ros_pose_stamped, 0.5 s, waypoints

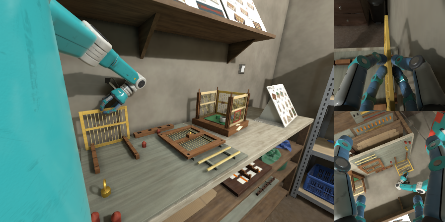R 368 -202 435, -15 62 -77, -39 68 62, 126, tips 0 -73 123, 72 0 123, 0 72 123, -72 0 123. L 230 740 190, -79 9 -61, -36 74 57, 13, tips 0 13 123, 14 0 123, 0 -13 124, -13 0 124. Base. Head 55 16. Camera 130 77 357, 55 79 -28, 82 -57 0
right_pose: {position: {x: 0.3683, y: -0.2024, z: 0.4348}, orientation: {x: 0.216, y: -0.916, z: -0.339, w: 0.003}}
right_gripper: {position: 0.1261}
right_thumb: {thumb_x: 0.0000, thumb_y: -0.0726, thumb_z: 0.1232}
right_index: {index_x: 0.0724, index_y: 0.0000, index_z: 0.1233}
right_middle: {middle_x: 0.0000, middle_y: 0.0724, middle_z: 0.1233}
right_ring: {ring_x: -0.0724, ring_y: 0.0000, ring_z: 0.1233}
left_pose: {position: {x: 0.2296, y: 0.7396, z: 0.1904}, orientation: {x: 0.304, y: -0.845, z: -0.197, w: 0.394}}
left_gripper: {position: 0.0127}
left_thumb: {thumb_x: 0.0000, thumb_y: 0.0131, thumb_z: 0.1233}
left_index: {index_x: 0.0140, index_y: 0.0000, index_z: 0.1234}
left_middle: {middle_x: 0.0000, middle_y: -0.0129, middle_z: 0.1240}
left_ring: {ring_x: -0.0131, ring_y: 0.0000, ring_z: 0.1237}
base: {forward: 0.0000, left: 0.0000, turn_left: 0.000}
head: {pan: 0.960, tilt: 0.281}

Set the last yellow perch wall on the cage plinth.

right_thumb: {thumb_x: 0.0000, thumb_y: -0.0725, thumb_z: 0.1232}
right_middle: {middle_x: 0.0000, middle_y: 0.0723, middle_z: 0.1233}
left_gripper: {position: 0.0000}
left_thumb: {thumb_x: 0.0000, thumb_y: -0.0007, thumb_z: 0.1162}
left_index: {index_x: -0.0049, index_y: 0.0000, index_z: 0.1132}
left_middle: {middle_x: 0.0000, middle_y: 0.0076, middle_z: 0.1120}
left_ring: {ring_x: 0.0069, ring_y: 0.0000, ring_z: 0.1125}
